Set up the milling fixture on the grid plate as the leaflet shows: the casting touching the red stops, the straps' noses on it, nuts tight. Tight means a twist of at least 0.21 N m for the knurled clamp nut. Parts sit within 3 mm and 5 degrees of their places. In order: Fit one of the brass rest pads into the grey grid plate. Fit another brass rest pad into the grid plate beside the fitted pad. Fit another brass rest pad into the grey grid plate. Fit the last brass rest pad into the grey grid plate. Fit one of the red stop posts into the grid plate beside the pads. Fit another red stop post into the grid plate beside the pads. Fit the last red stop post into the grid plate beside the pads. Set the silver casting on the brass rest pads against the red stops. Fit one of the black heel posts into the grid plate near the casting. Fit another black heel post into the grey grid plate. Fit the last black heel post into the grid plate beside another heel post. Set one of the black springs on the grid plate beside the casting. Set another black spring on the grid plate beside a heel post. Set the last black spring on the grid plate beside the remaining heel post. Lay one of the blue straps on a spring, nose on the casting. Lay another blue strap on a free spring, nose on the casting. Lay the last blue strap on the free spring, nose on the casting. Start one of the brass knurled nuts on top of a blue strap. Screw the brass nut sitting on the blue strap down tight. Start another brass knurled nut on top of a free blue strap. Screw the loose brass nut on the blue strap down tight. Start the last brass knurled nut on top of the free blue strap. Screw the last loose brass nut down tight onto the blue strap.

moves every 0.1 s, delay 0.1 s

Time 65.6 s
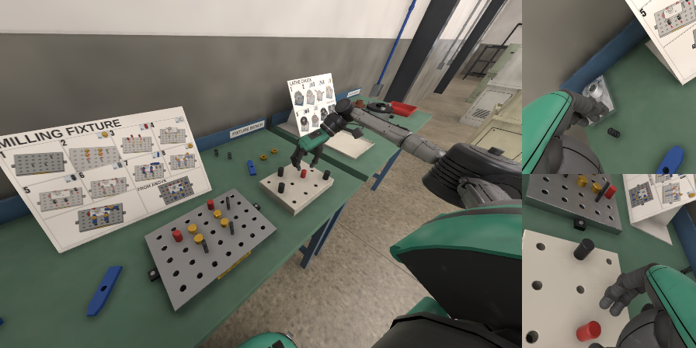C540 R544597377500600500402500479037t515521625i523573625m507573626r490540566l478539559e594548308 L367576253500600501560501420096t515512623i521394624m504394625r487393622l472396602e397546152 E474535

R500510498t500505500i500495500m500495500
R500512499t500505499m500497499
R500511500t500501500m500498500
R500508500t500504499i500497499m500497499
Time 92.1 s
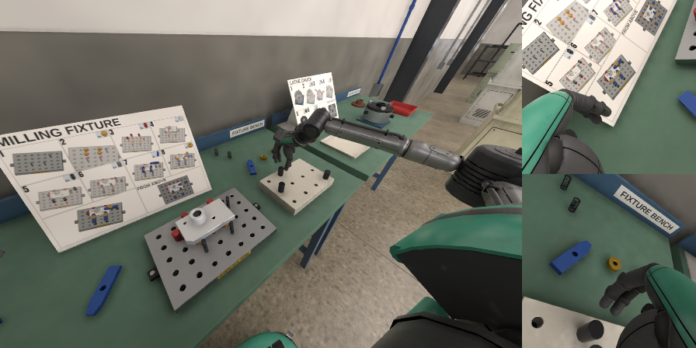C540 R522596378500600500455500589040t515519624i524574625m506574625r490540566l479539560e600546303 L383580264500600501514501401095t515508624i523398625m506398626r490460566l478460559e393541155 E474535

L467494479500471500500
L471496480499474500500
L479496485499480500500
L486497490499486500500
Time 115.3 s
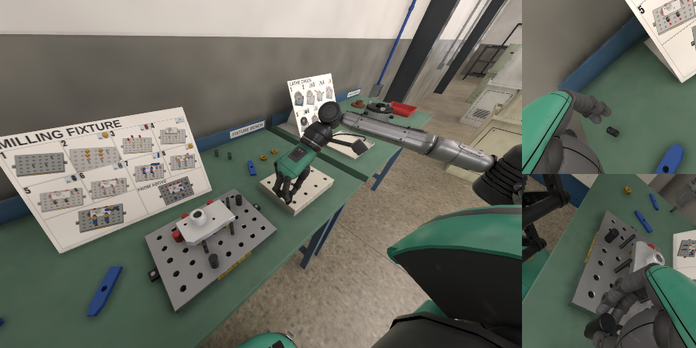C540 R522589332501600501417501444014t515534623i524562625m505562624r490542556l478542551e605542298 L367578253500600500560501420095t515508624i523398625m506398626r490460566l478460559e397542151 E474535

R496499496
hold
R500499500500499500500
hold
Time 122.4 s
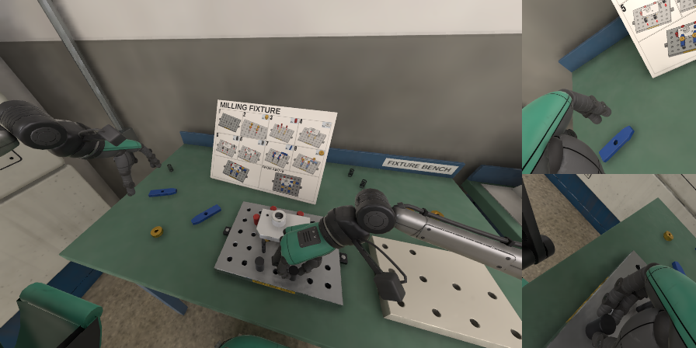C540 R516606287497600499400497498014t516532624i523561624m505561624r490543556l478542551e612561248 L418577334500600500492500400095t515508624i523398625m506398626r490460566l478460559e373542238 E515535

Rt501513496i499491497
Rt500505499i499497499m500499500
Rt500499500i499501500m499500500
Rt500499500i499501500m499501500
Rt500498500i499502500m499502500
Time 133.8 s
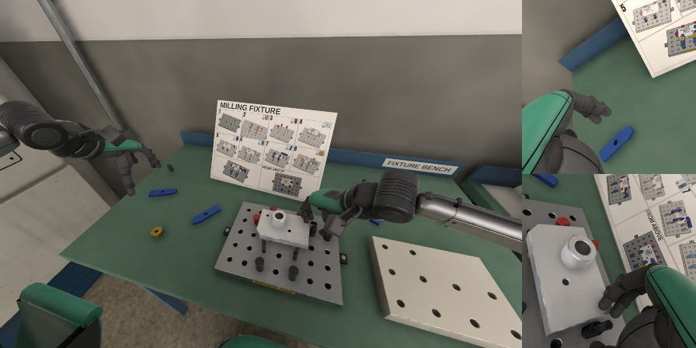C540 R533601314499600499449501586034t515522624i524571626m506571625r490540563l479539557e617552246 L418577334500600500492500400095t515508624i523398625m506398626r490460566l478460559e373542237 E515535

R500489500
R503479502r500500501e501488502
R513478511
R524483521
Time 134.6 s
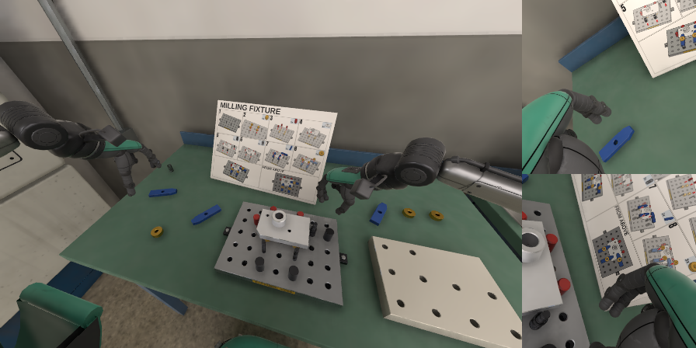C540 R548592328499600498449501586035t515522624i523572625m507572625r490540566l479539559e618548245 L418577334500600500492500400095t515508624i523398625m506398626r490460566l478460559e373542237 E515535

R539504535
R539504534e495499510
R538504534e493499513
R539504535e491501515
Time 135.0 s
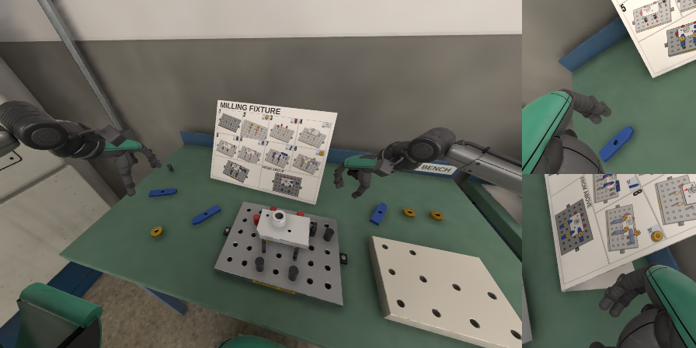C540 R565594343499600499449501586035t515522624i523572625m507572625r490540566l479539559e616548249 L418577334500600500492500400095t515508624i523398625m506398626r490460566l478460559e373542237 E515535

R539505535
R538505535501500499500
R537507533
R534511530501500499500
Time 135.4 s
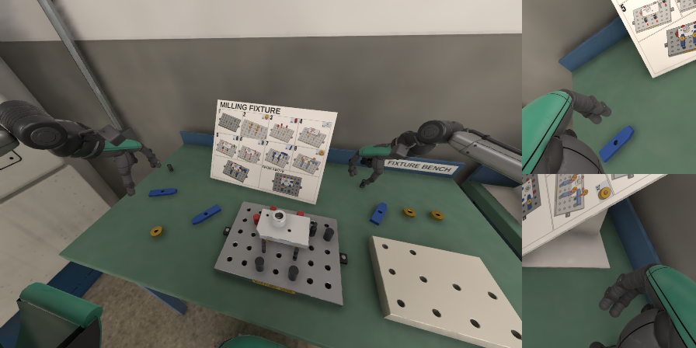C541 R582597358500600499449501586035t515522624i523572625m507572625r490540566l479539559e608549258 L418577334500600500492500400095t515508624i523398625m506398626r490460566l478460559e373542237 E515535

R523517521
R511521510
R504515503
hold
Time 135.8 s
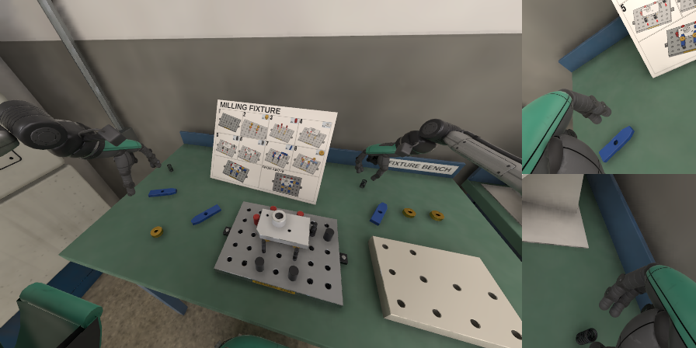C541 R590604366500600499449501586035t515522624i523572625m507572625r490540566l479539559e603552264 L418577334500600500492500400095t515508624i523398625m506398626r490460566l478460559e373542237 E515535

hold
hold
R500503499501500500500t500502500i500497500m500497500
R500506498t500504500i500495500m500495500
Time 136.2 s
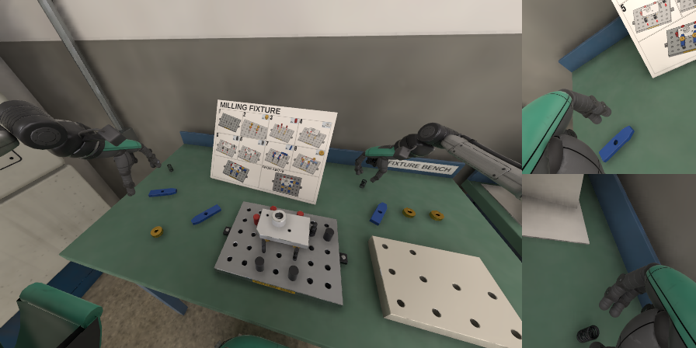C541 R590604366500600500449501586035t515522624i523572625m507572625r490540566l479539559e603552264 L418577334500600500492500400095t515508624i523398625m506398626r490460566l478460559e373542237 E515535

R501509498t500504500i500495500
R501510499t500504500i500495500m500495500
R500509500t500503500
R499507500t500503500
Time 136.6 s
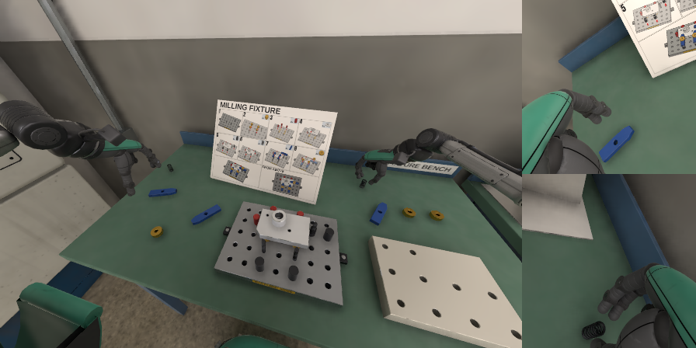C541 R591609365500600500449500586025t515526624i523566626m507566625r490540566l479539559e603554263 L418577334500600500492500400095t515508624i523398625m506398626r490460566l478460559e373542237 E515535

Rt500503499i500498499m500498499
Rt500501500i500499500m500499500
Rt500502500i500498500m500498500
Rt500506499i500496499m499497499r500501498l500501498
Rt500501500i500498500m500498500r499500500l501500500
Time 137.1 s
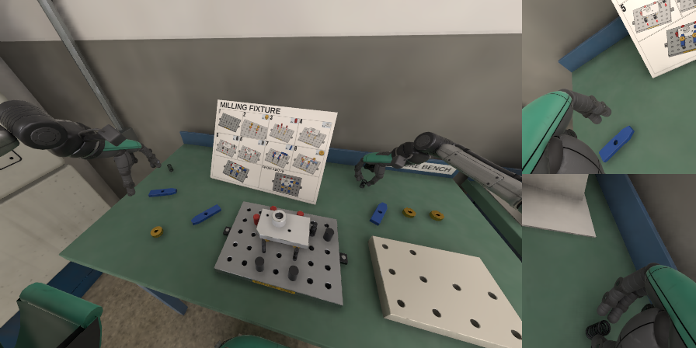C541 R590610365500600500449500586020t515529624i523564625m507564625r490540566l479539559e603555263 L418577334500600500492500400095t515508624i523398625m506398626r490460566l478460559e373542237 E515535

Rt500503500i500496500m500496500
Rt500501501l500500501
Ri500496500m500496500r500500501
Rt500498500i500496500m500495500
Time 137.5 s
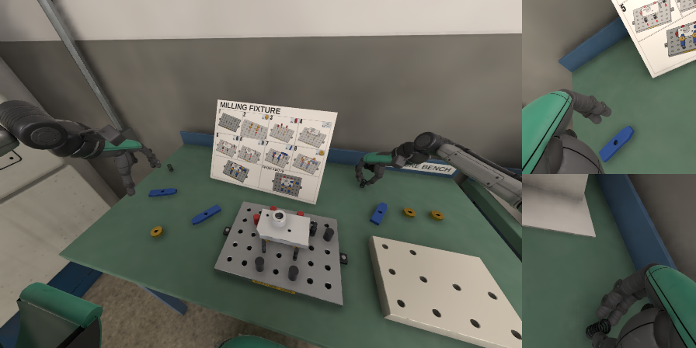C541 R590610365500600500449500586012t515532624i523559625m506560625r490540566l479539559e603555263 L418577334500600500492500400095t515508624i523398625m506398626r490460566l478460559e373542237 E515535

Ri500496500m500501500
Rt500499500i500495500
Ri500495500
Rt500502500i500499500m500499500
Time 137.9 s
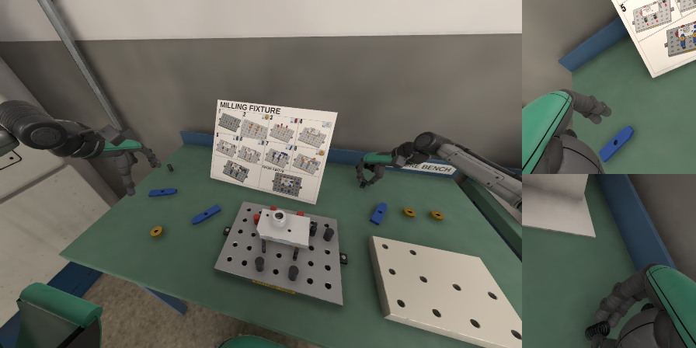C541 R590610365500600500449500586012t515530624i524555625m506559625r490540566l478539559e603555263 L418577334500600500492500400095t515508624i523398625m506398626r490460566l478460559e373542237 E515535

Rt500507499i499499499m500496499r500500498l501500499
R500498500t501508498i499498499m500495499r500500497l501500497
R499489499i499497499m500495499
R496478496500499500500t500507498i500496498m499495498r500500497e508489495
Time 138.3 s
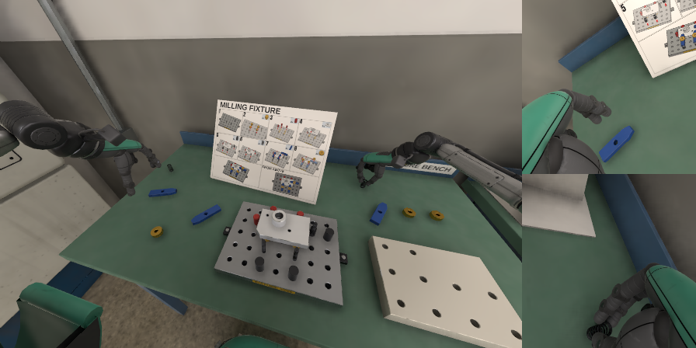C541 R590609365500600500449500586009t515532624i523554625m507558625r490540564l479539558e603554263 L418577334500600500492500400095t515508624i523398625m506398626r490460566l478460559e373542237 E515535

R488472489500496500500t500508498i499495498m499494498r500500497l501500498e513487490
R480473481500494500500t500509497l501501498e516490485
R472479473500491500500t500509497m500494497r500500497l500501498e517494481
R467485467500489501500t500511497m500493497l500500498
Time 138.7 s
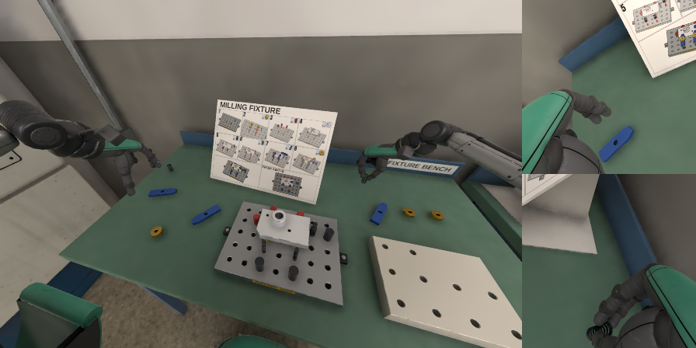C541 R585599361500600501444500583007t516533624i523552624m506558625r490540561l479540555e608550259 L418577334500600500492500400095t515508624i523398625m506398626r490460566l478460559e373542237 E515535

R463490465499488501500i499496498m500492496r500501497l500500498
R462491464499488501500t499512496l500501498
R461491464499488501500t499513496i499495498m500491496r500501498l500501498
R461491464499488501500i500496499r500501498
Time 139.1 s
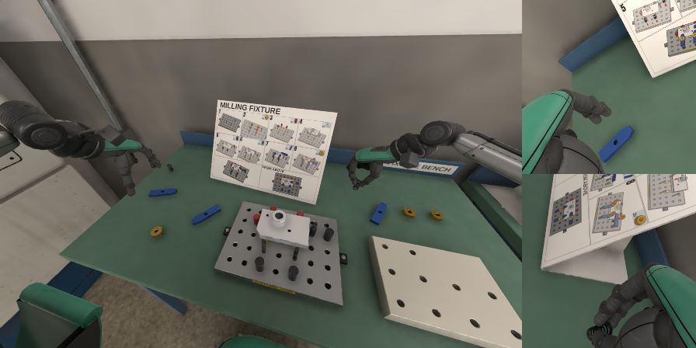C540 R570594346500600501431499572006t516534624i523551624m506557625r490540558l479540553e614550251 L418577334500600500492500400095t515508624i523398625m506398626r490460566l478460559e373542237 E515535

R461491464499488500500l500501499e506495491
R462491464499488500500
R462491465499488501500i499497499m499491496r500502499l500501499
R461491465499488501500
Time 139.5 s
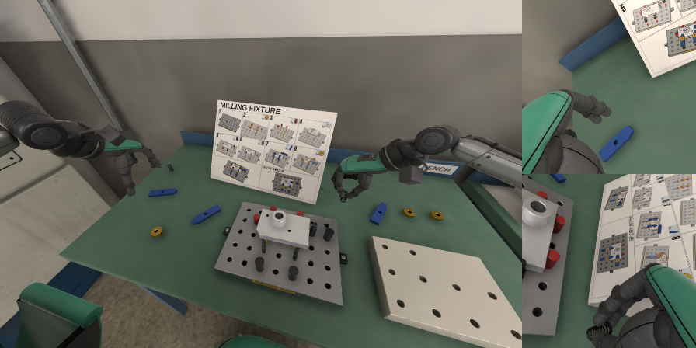C540 R554590331501600501419500559005t516534624i524550624m507558625r490541556l478542551e617548246 L418577334500600500492500400095t515508624i523398625m506398626r490460566l478460559e373542238 E515535

R461491464500488501500
R462491464500488501500
R462491464499488500500e497495507
R462491465499488500500
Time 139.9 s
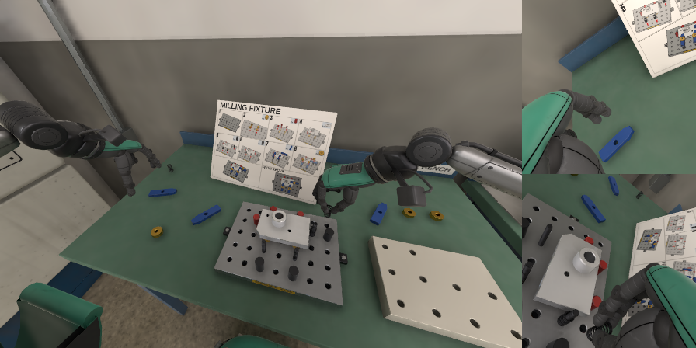C540 R537587315500600501410499544005t516534624i523551625m507558625r490543556l478542551e617549246 L418577334500600500492500400095t515508624i523398625m506398626r490460566l478460559e373542237 E515535

R462493466500488500500
R465497468500489501500
R476508477499493501500
R488517488499496500500
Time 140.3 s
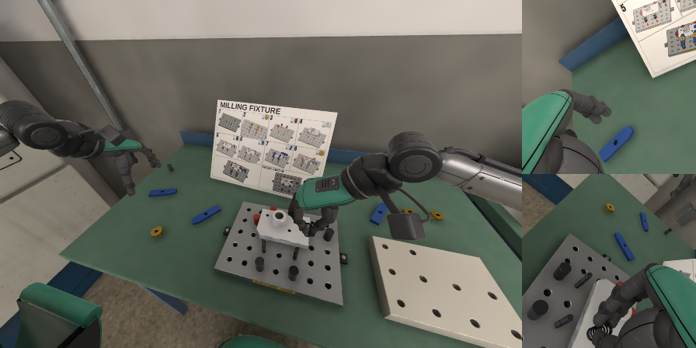C541 R521584300500600501404500528005t516534624i523551625m507558625r490543556l478542551e615548250 L418577334500600500492500400095t515508624i523398625m506398626r490460566l478460559e373542237 E515535

R496514496t498512496i499498499m499490495r499500500
R499505499
R500500500500500501500
hold
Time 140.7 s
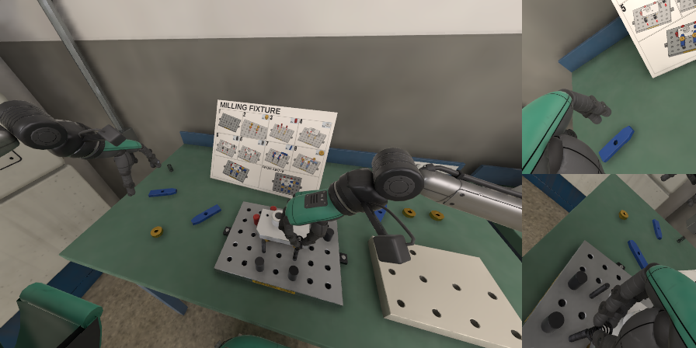C541 R518589297500600500403500524005t516534624i523551624m506558625r490543556l478542551e614550251 L418577334500600500492500400095t515508624i523398625m506398626r490460566l478460559e373542237 E515535

hold
R500502498
R499504497
R499504498499500500500
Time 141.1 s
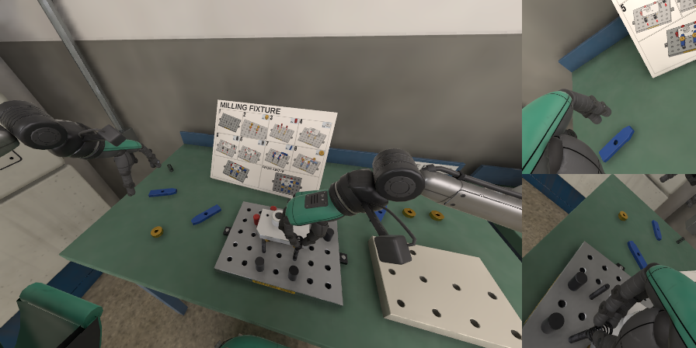C541 R518589296499600500403499524005t515534624i523551624m506558625r490543556l478542551e614551251 L418577334500600500492500400095t515508624i523398625m506398626r490460566l478460559e373542237 E515535

R499504501
R499504502
R499505502
R499509500
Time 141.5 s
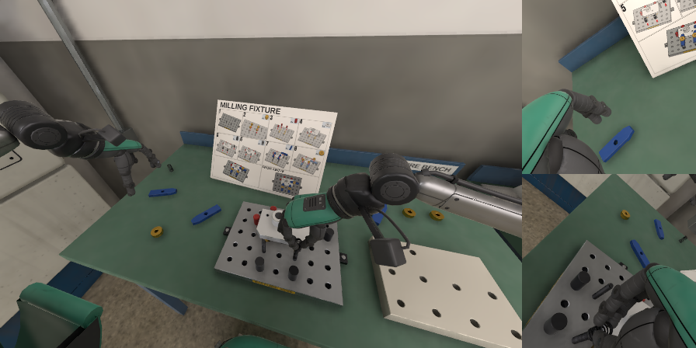C541 R517591296499600500403499524005t515534624i523551624m506558625r490543556l478542551e613552251 L418577334500600500492500400095t515508624i523398625m506398626r490460566l478460559e373542237 E515535

R500513499t497512496i500498499
R501519499
R501523499
R500523500
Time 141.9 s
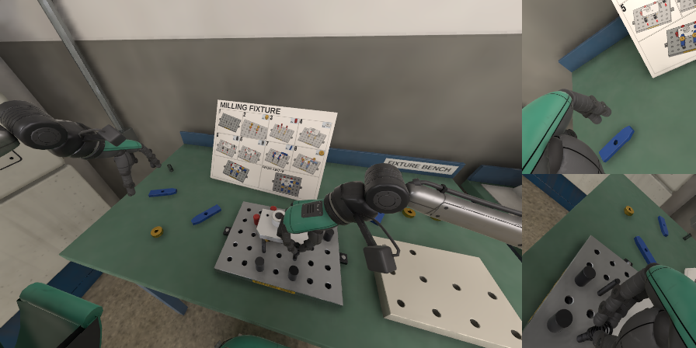C540 R517598296499600499403500524005t515534624i524551624m506558625r490543556l478542551e613555250 L418577334500600500492500400095t515508624i523398625m506398626r490460566l478460559e373542237 E515535

R500519500i499500500m500489494e500504498
R500511500
hold
R500501500
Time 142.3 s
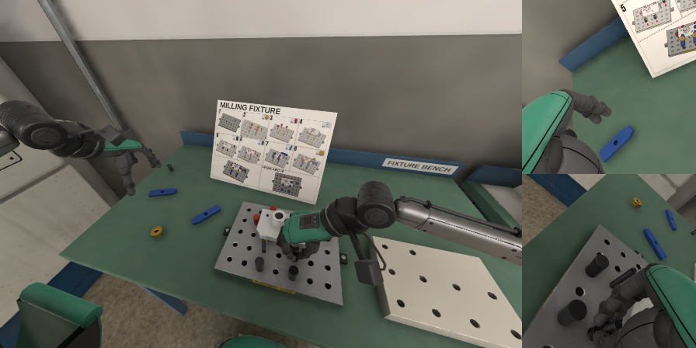C540 R517605296499600500403499524006t515534624i523551624m507557625r490543556l478542551e613556250 L418577334500600500492500400095t515508624i523398625m506398626r490460566l478460559e373542237 E515535

hold
Rt498509497m499492497 L500500502t500498500i500503500m500502500
Rt499503499m499497499 L496504511500502500500t500492500i500509500m500508500
R500499500t500499500i500501500m500501500 L492508522500505500500t500489500i500512500m500511500
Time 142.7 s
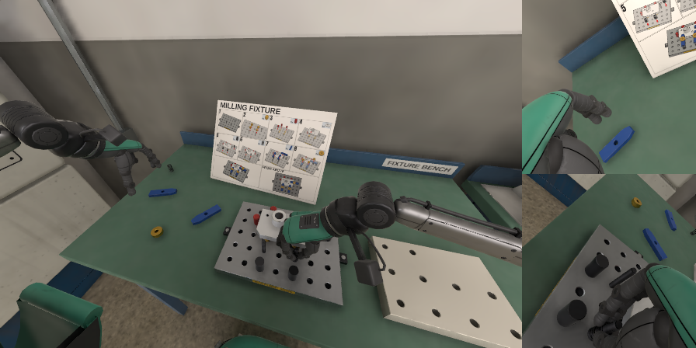C540 R517605296499600500403499524006t515533624i523551624m507558625r490543556l478542551e613556250 L417578335500600500492500400092t515506625i523400626m506399626r490460566l478460559e373542238 E515535

R500490500t500499500i500502500m500501500 L488513535500507500500t500489500i500511500m500511500
R500479501t500498500i500503500m501502500 L485516544500509500500t500489500i500511500m500512500
R504470500500502500500t500498500i500503500m500502500 L484517548501510500500t500489500i500511500m500512500
R509468499500505500500t500495500i500508501m500506500r500499501l500499501 L484517549501510500500t500489500i500511500m500512500
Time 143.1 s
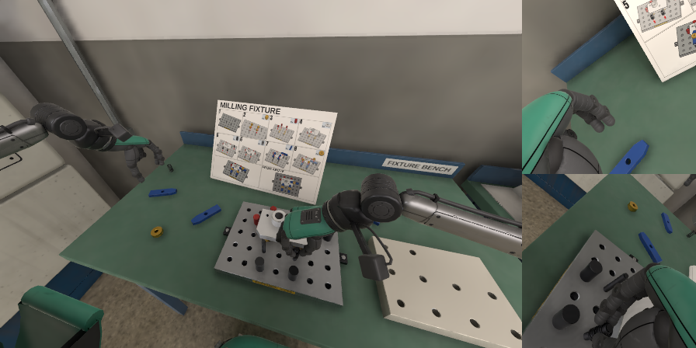C541 R517599296499600500403499524011t515531624i523554624m507560625r490543556l478542551e613555250 L412584351500600499480499402063t515493625i523415626m506414626r490460566l478460559e374539248 E515535

R520475499500510500500t500490500i501518500m500511500r500499502 L484517549501510500500t500490500i500511500m500512500
R532484500500515500500t500485500i501522500m499515500r500498506l501498505 L484517549501510500500t500491500i500505500m500505500
R538490505500517500500i501518500m499513500r500499504l501499503 L484517549502510500500t500498500i500505500m500505500
R540493510500518500500t500493500i500509501r501498504l501499506 L484516548502510501500t500497500
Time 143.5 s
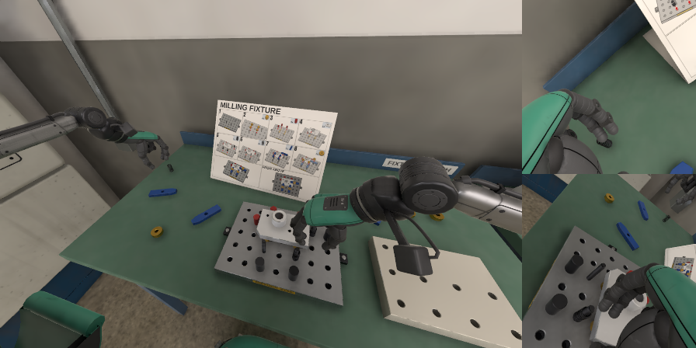C540 R530589297499600501410499544043t515517624i524575625m507575625r490541560l478540554e621548239 L403593374501600499463499407039t515480625i523426626m506426626r490460566l478460559e381537271 E515535

R539495511499517500500r501498503 L484518545501509501500t500498499i500503499m500503499e531500548
R538496510499516500500r500499503l501499504 L486519541501508500500t500500499i500501500m500501500
R539495508500516500500l500500502 L490521530502506500500t500499500
R543495506500517499500r500500502l500500501 L496526516t500499500
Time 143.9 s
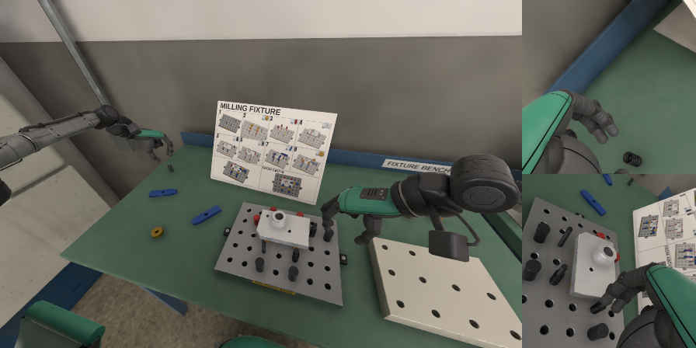C540 R547587302499600500424499565048t515515624i524578626m506578625r490539564l479539559e625545226 L397602391501600499452499412036t515480624i523429625m506428625r490460566l478460559e395540291 E515535

R545494502500518499500r500500502l500500501 L498518506501501501500
R546494500500518499500 L499507501
R545494498500518500500r500501501 L500501500501500500500
R544494496500518500500
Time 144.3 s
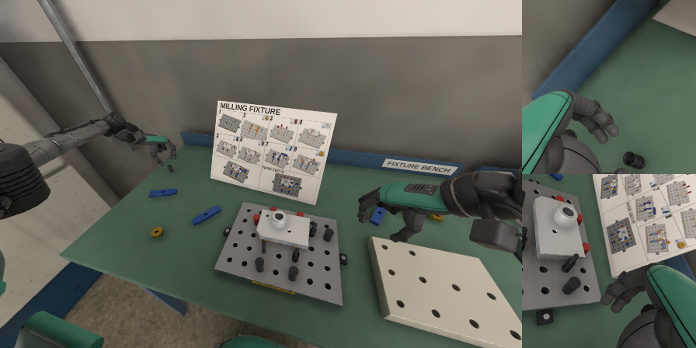C540 R565585303499600500442499581048t515515624i524578626m506578625r490539566l479539560e627542216 L396607393500600500452500413035t515478624i523429626m506428626r490460566l478460559e398542294 E515535

R544494493500518499500
R543495491500518499500
R541495490500518499500
R540494489500518500500e495493473 L500499499
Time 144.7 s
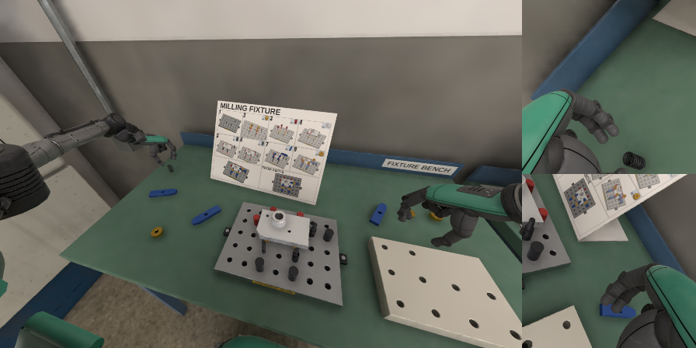C540 R584583300499600501466499594048t515515624i524578626m506578625r490540566l479539560e626537201 L396607393500600500452500412035t515478624i523429626m506428626r490460566l478460559e398543293 E515535

R538494488499518500500
R536494487499518500500
R535494486500517499500
R533495485500517499500
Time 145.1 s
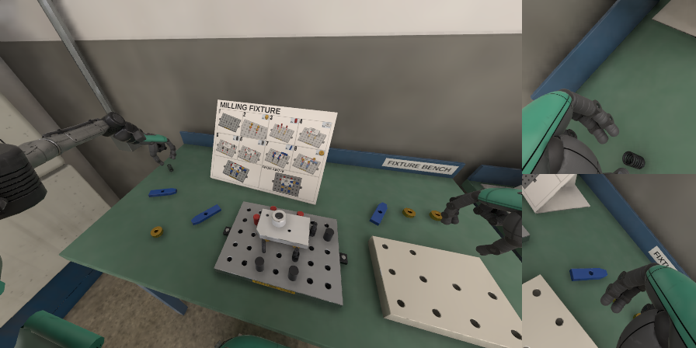C541 R602579293500600501496499600048t515515624i524578626m506578625r490540566l479539560e622532186 L396606393500600500452500412035t515478624i523429626m506428626r490460566l478460559e398542293 E515535

R531494485500518499500
R530494485500518500500
R528494485500518500500
R526495485499518499500e493498486
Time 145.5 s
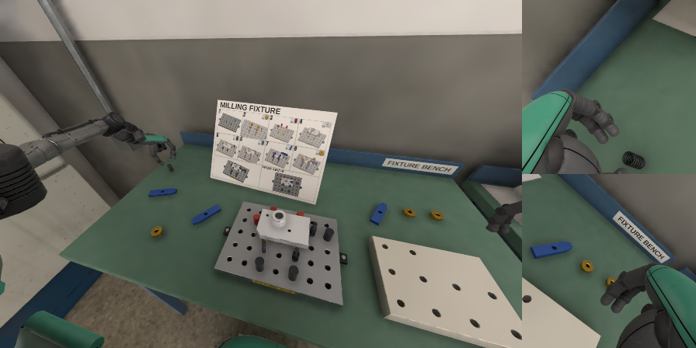C541 R614577288500600501520499598048t515515624i524578626m506578625r490540566l479539560e620530180 L396606393500600500452500412035t515478624i523429626m506428626r490460566l478460559e398542293 E515535

R522495487499516499500e495501490
R518496490500513500500
R511497493500508500500
hold
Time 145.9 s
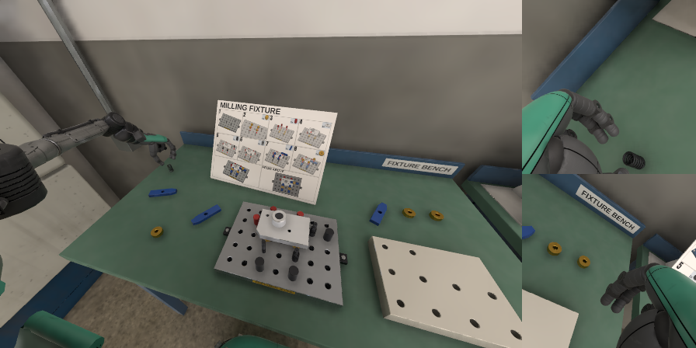C540 R623575283500600501541499591048t515515624i524578626m506578625r490540566l479539560e617529175 L396606393500600500452500412035t515478624i523429626m506428626r490460566l478460559e398542293 E515535

hold
hold
hold
L500502498i500502500m500502500
R500500500 L501505495t500496500i500506500m500506500
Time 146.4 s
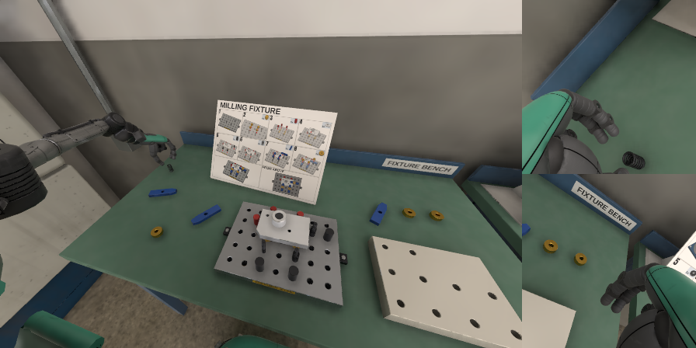C540 R623575282500600501541499591048t515515624i524578626m506578625r490540566l479539560e617529174 L397606393500600500452500412035t515478624i523429626m506428626r490460566l478460559e398542293 E515535

L501509495
L500511497i500505500m500505500
L500510499t500496501
L500507500
